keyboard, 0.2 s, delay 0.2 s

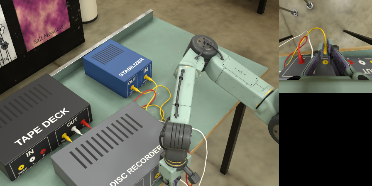R 92 988 597, 0 100 0, -73 0 -68, 10. Base. Camera 1038, -1 70 72, 100 1 0

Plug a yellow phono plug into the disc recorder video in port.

> a2 w2 x10
